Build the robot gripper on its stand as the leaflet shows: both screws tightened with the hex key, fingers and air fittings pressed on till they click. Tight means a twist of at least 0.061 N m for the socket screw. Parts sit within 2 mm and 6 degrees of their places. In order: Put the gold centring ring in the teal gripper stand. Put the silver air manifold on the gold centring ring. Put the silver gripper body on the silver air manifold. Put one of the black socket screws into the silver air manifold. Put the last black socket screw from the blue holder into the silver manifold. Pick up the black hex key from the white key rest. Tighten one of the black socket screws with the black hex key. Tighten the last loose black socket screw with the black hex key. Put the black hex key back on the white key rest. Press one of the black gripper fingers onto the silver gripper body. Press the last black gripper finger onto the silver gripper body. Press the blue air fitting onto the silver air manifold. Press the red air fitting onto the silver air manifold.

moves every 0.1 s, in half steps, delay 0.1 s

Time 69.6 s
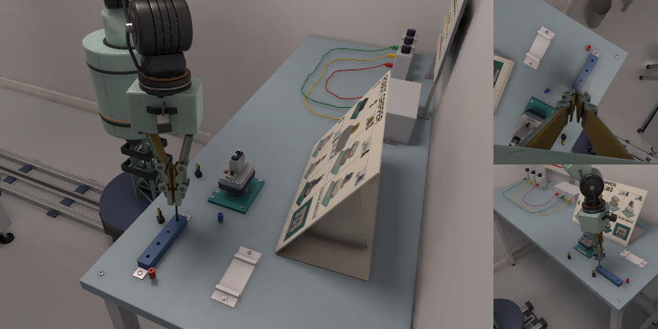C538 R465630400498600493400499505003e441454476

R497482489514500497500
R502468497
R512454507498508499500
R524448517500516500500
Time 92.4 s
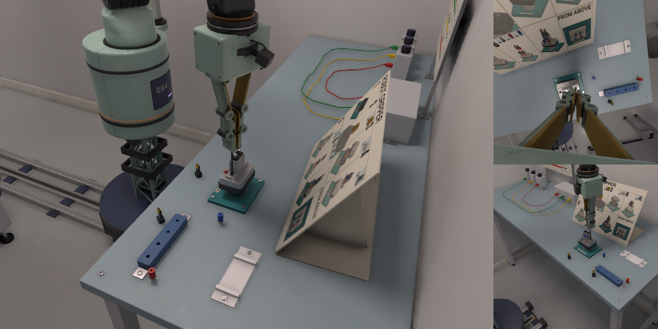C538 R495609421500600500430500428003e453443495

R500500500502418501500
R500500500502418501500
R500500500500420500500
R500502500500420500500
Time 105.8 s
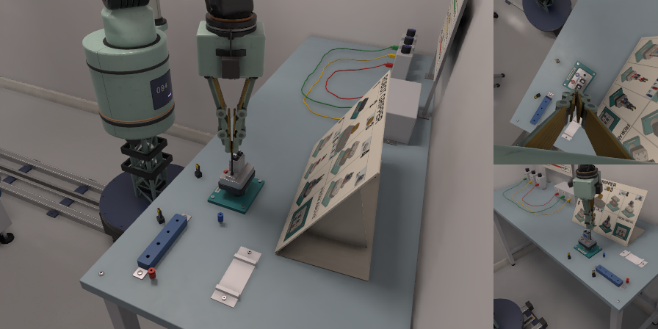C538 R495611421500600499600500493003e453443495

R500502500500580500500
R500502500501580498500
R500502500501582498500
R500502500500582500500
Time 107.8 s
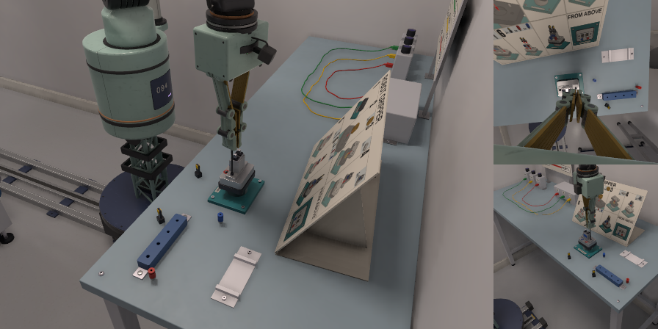C538 R495609421500600500444500417003e453443495

R500500500500420500500
R500500500500420500500
R500500500500420500500
R500500500500418500500
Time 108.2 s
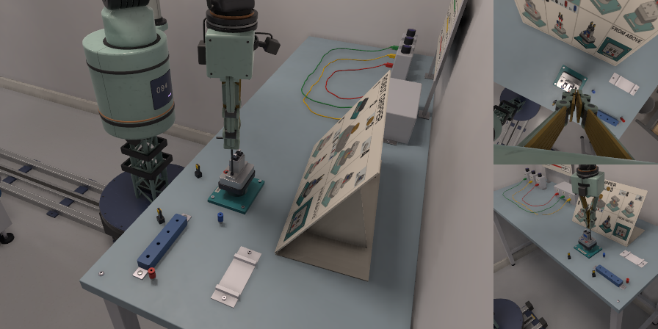C538 R495609421500600500501500400003e453443495

R500502500500418500500
R500500500500420500500
R500500500500420500500
R500500500500418500500
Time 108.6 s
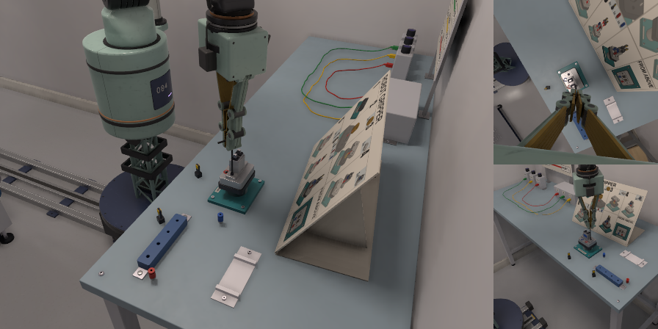C538 R495610421500600500558500419003e453443495

R500500500500418500500
R500500500500418500500
R500500500500420500500
R501500498500420500500
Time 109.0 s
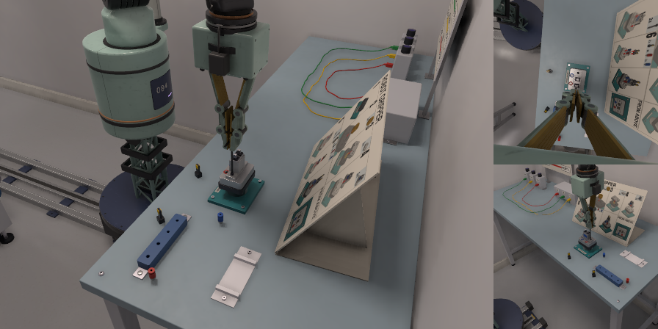C538 R495610422500600500594500466003e453443495

R500500500500418500500
R500500500500418500500
R500500500500418500500
R500500500500418500500
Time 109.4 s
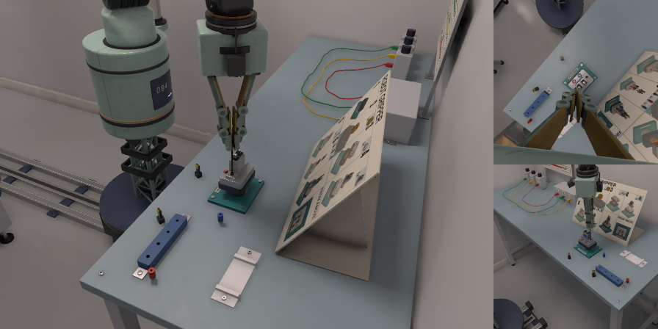C538 R495610421500600500597500526003e453443495

R500500500500420500500
R500500500500420500500
R500500500500418500500
R500502500500418500500
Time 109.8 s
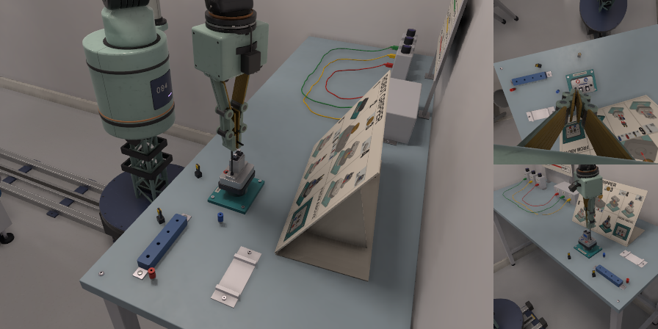C538 R495610421500600500565500576003e453443495

R500502500500418500500
R500500500500418500500
R500500500500418500500
R500500500500422500500
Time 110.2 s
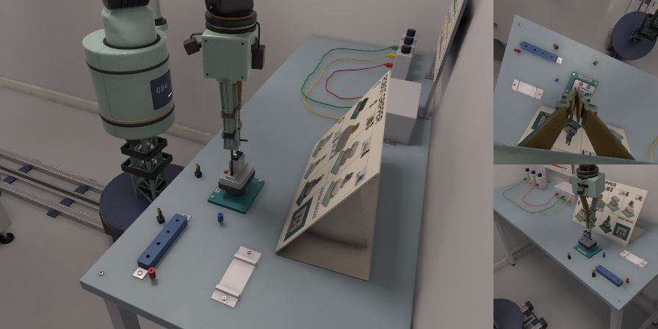C538 R495610421500600500510500600003e453443495

R500500500500446500500
R500500500500478500500
hold
hold
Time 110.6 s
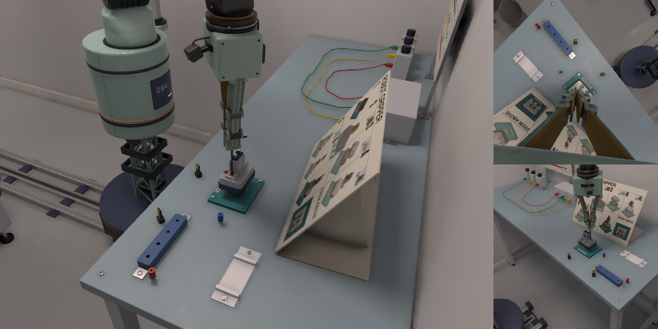C538 R495610421500600500471500596003e453443495

R500506500500500500500
R500510500
hold
hold
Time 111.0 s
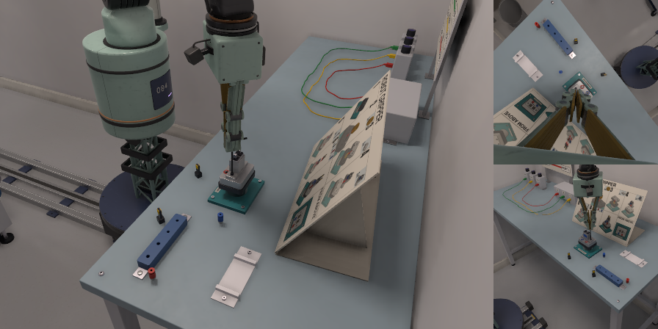C538 R495611421500600500471500596003e453444494

hold
R500502500500534500500
R500502500500568500500
R500502500500584500500
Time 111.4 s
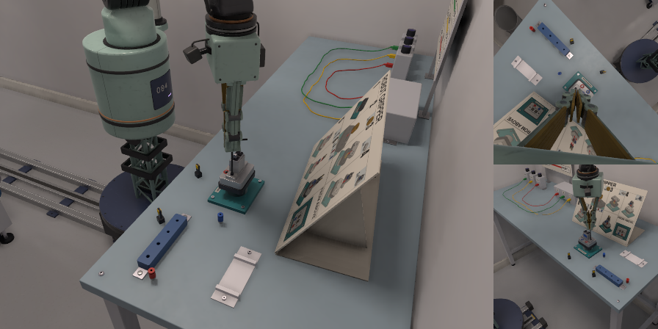C538 R495611421500600500487500599003e453444494

R500502500500584500500
R500502500500584500500
R500502500500582500500
R500502500500582500500
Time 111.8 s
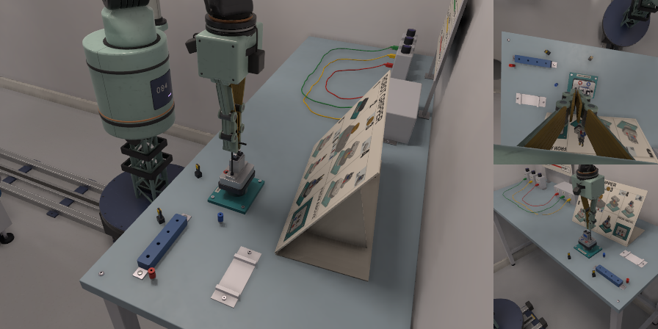C538 R495611421501600500547500588003e453443495

R500502500500580500500
R500502500500582500500
R500502500501582498500
R500502500501580498500
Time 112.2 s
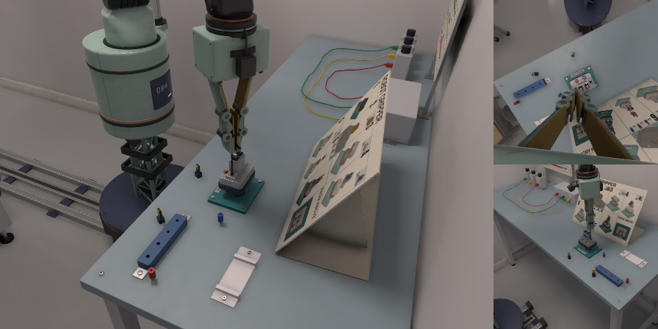C538 R495611421500600499589500546003e453443495

R500502500500580500500
R500502500500580500500
R500502500500580500500
R500502500501582498500
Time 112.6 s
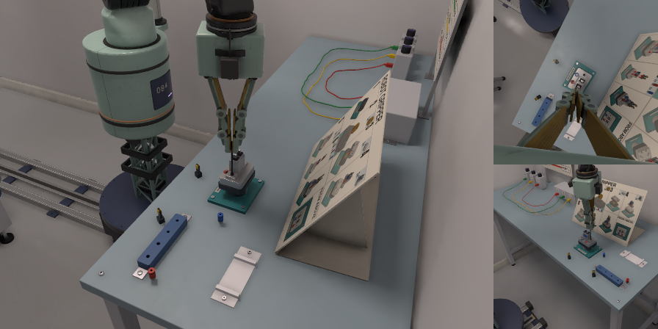C538 R495611421500600499599500489003e453443495

R500502500501582498500
R500502500500582500500
R500502500500582500500
R500502500500582500500
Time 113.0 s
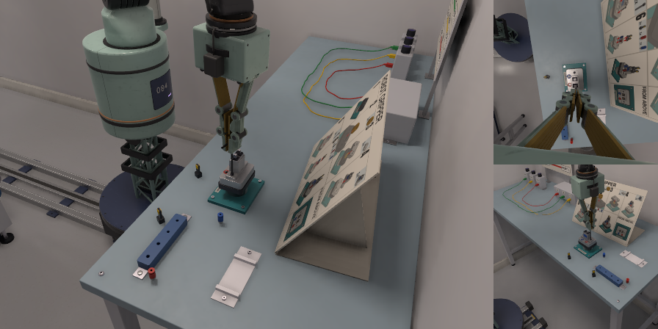C538 R495611421500600499575499434003e453443495

R500502500501582498500
R500502500501584498500
R500502500501584498500
R500502500500584500500
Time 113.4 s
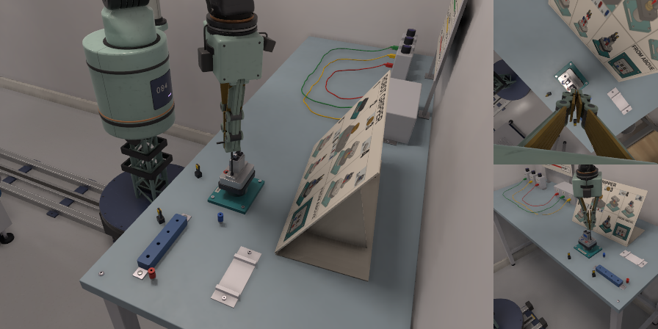C538 R495611421500600499523499403003e453443495

R500502500500584500500
R500502500500584500500
R500502500501582498500
R498502499501582498500
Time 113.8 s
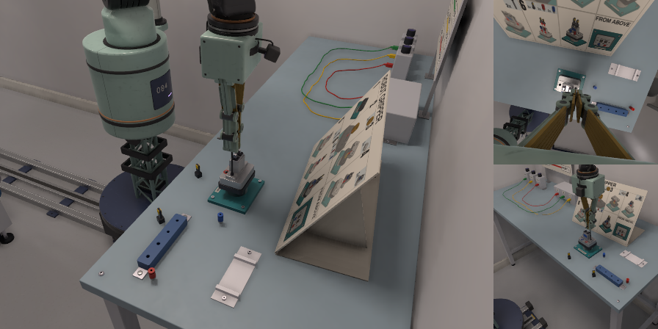C538 R495611421499600500462499407003e454444495

R500502500500570500500
R500502500500548500500
R500498500
R500490500500500500500
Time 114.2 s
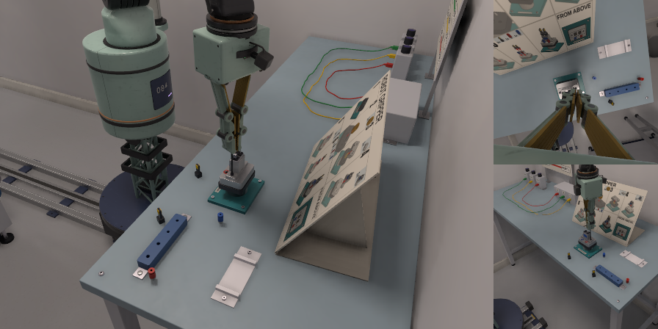C538 R495611421500600500426500432003e453444494

R500488500500472500500
R500490500500442500500
R501498498500422500500
R500500500500418500500
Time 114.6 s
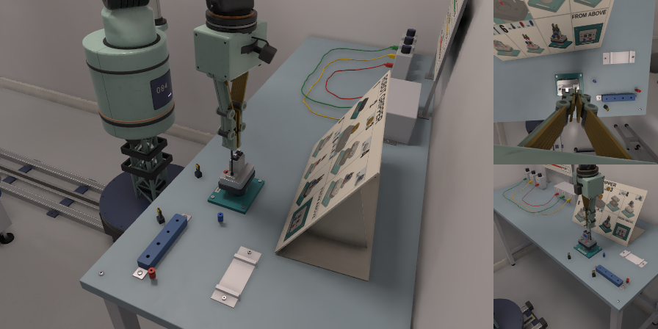C538 R494609421500600500448500414003e453443495

R500500500500418500500
R500500500500420500500
R500500500500418500500
R500500500500418500500
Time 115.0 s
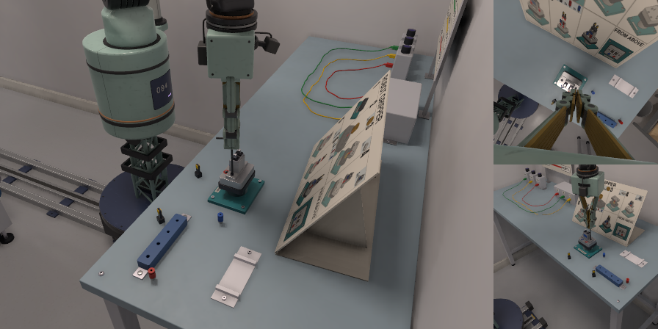C538 R495609421500600500506500400003e453443495

R500500500500418500500
R500500500500418500500
R500502500500420500500
R500500500500418500500
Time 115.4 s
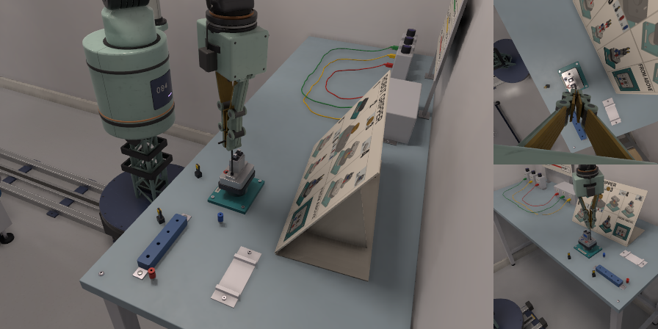C538 R495610421500600500562500422003e453443495

R500500500500418500500
R500500500500418500500
R500500500500418500500
R500500500500420500500
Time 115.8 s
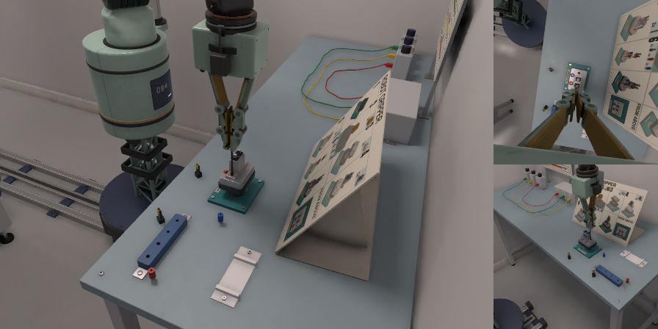C538 R495610421500600500596500471003e453443495

R500500500500420500500
R500500500500418500500
R500500500500418500500
R500500500500418500500
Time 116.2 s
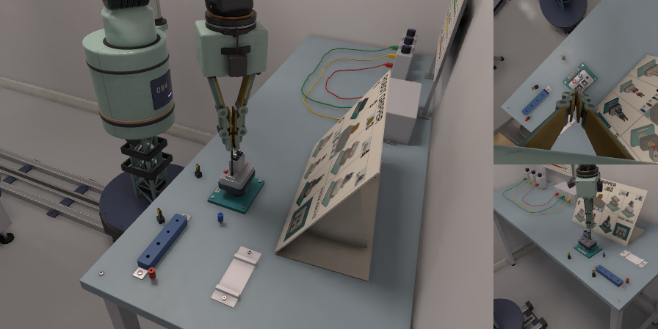C538 R495610421500600500595500531003e453443495

R500500500500418500500
R500500500500418500500
R500500500498418499500
R500502500498418499500
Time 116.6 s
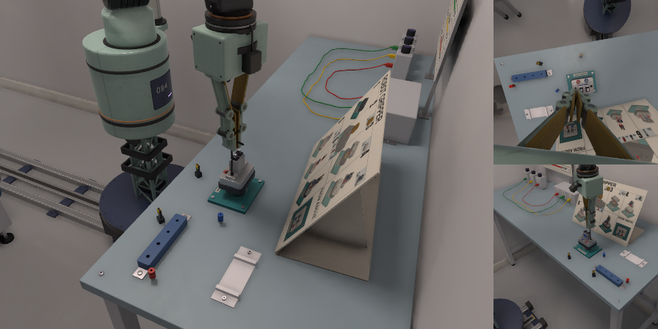C538 R495610421500600500561500580003e453443495

R500500500500418500500
R500500500500418500500
R500500500500418500500
R500500500500418500500
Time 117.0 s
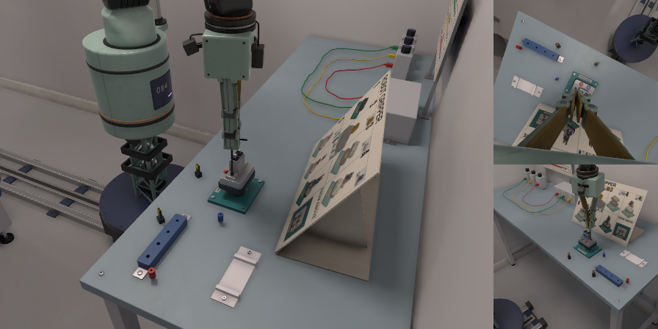C538 R495610421501600500504500600003e452443495

R500500500500418500500
R500500500500418500500
R500500500500418500500
R500500500500420500500
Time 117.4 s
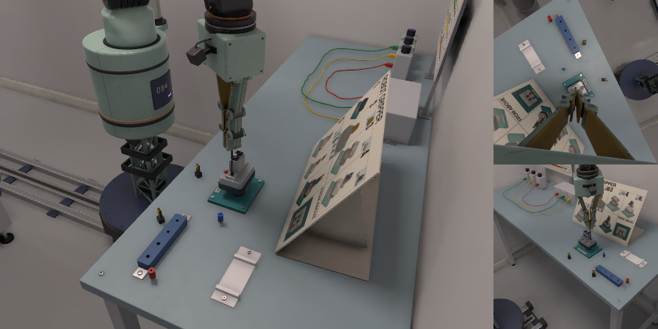C538 R495610421501600501446500584003e452443495

R500502500500418500500
R500502500500416500500
R500500500500420500500
R500500500500448500500
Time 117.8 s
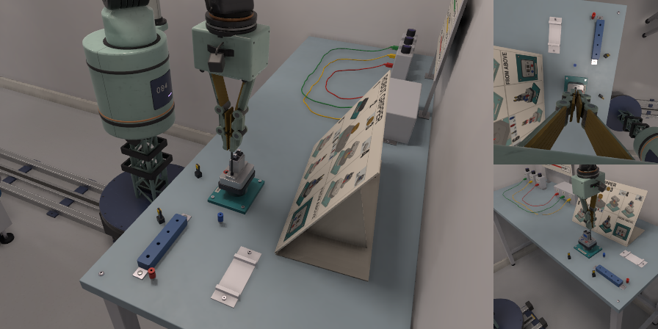C538 R495610421500600501407500538003e453443495

R500500500500480500500
R500500500500496500500
hold
hold
R500506500
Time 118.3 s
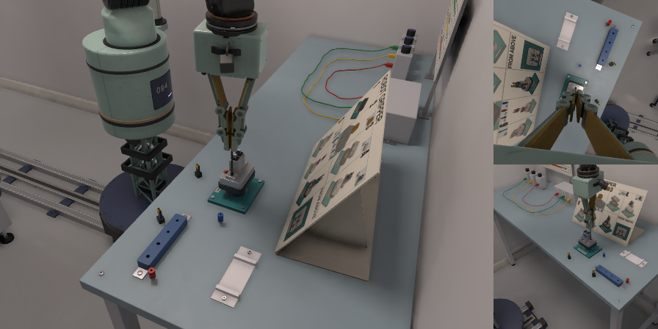C538 R495610421500600501403500522003e453443495

R500510500
R500508500500498500500
hold
hold
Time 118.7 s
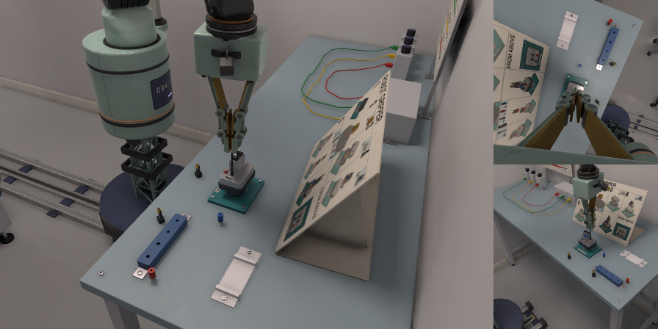C538 R495611421500600501402500522003e453444494

R500502500500534500500
R500502500500570500500
R500502500500584500500
R500502500500584500500
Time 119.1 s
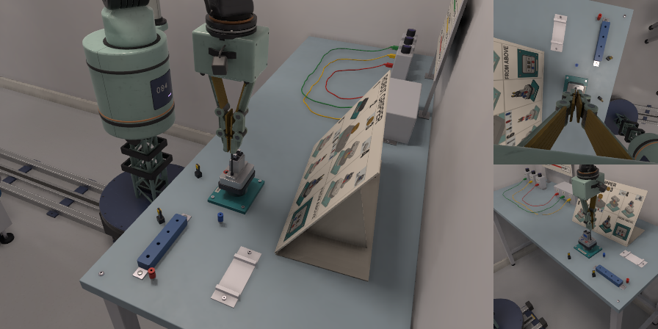C538 R495611421500600501411500545003e453444494

R500502500500584500500
R500502500500584500500
R500502500500584500500
R500502500500582500500
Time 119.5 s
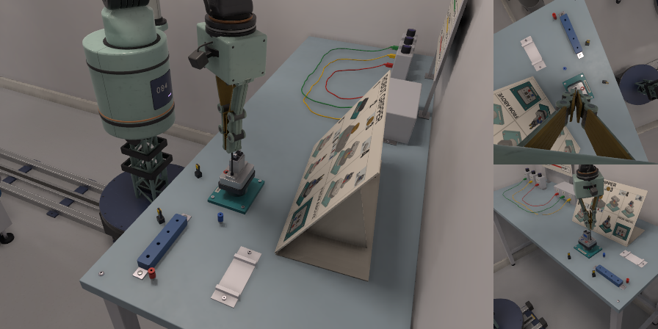C538 R495611421501600500453500588003e453444494

R500502500500582500500
R500502500500584500500
R500502500501584498500
R500502500501582498500
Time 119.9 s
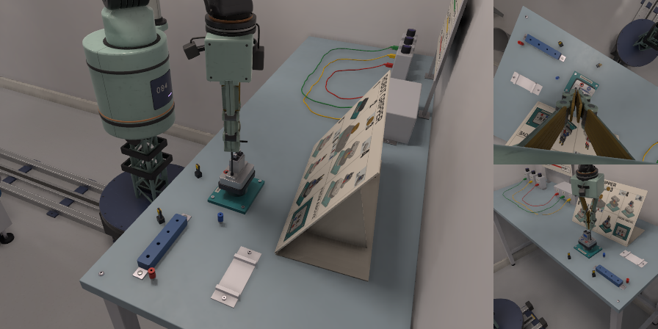C538 R495611421501600499513501599003e453443495

R500502500502582501500
R500502500502580501500
R500502500500580500500
R500502500500580500500
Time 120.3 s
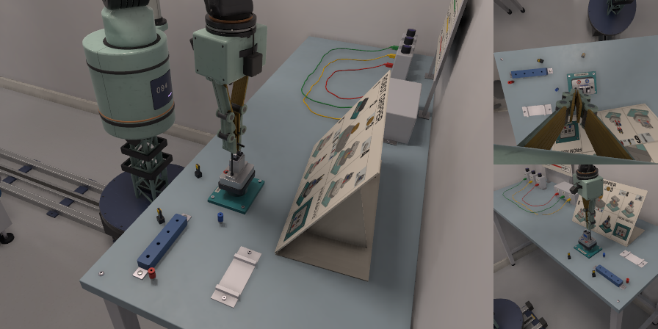C538 R495611421500600500567500574003e453443495

R500502500500580500500
R500502500502580501500
R500502500500580500500
R500502500500580500500
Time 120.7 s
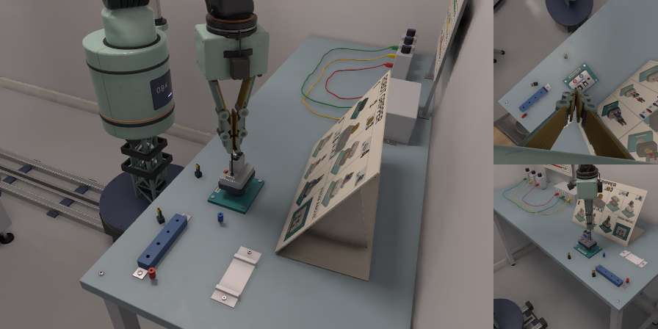C538 R495611421500600499597500523003e453443495

R500502500500582500500
R500502500501580498500
R500502500501570498500
R498502499500540500500
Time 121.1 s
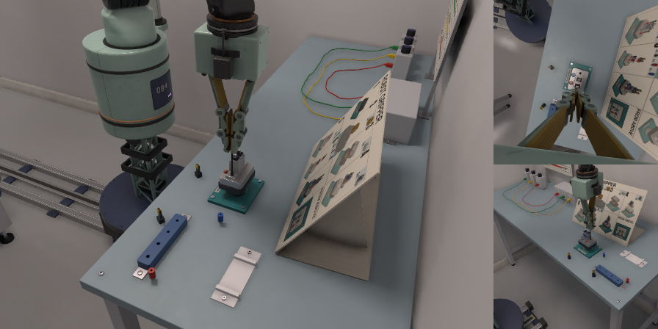C538 R495611421500600499594500465003e453443495

hold
R500502500500500500500
hold
hold
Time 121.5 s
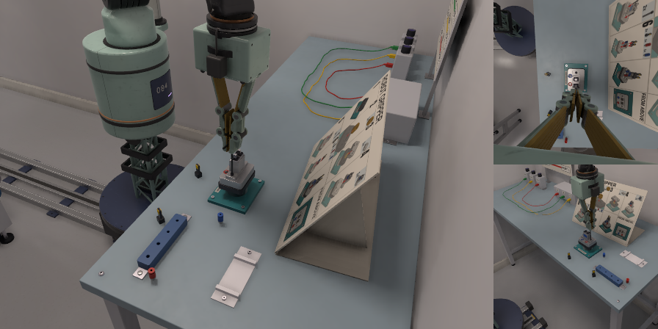C538 R495611421500600499586500448003e453443495

R500502500500532500500
R500502500500566500500
R500502500500580500500
R500502500500582500500
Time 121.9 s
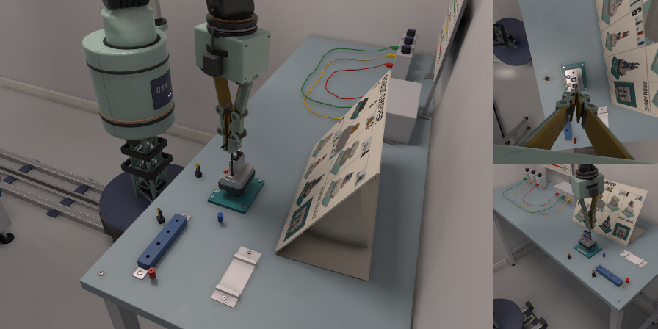C538 R495611421500600499571500430003e453443495

R500502500500582500500
R500502500500578500500
R498502499500572500500
R498502499500566500500
